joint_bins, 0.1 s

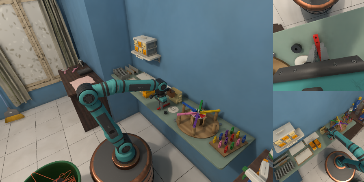R joints -36 -19 126 0 73 -5, 377 229 872, 0 0 -100, -66 75 0, 13. Base. Camera 455 -783 1718, -22 81 -55, 98 19 -11

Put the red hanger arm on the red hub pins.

130 126 120 128 138 137 1 128 128 128
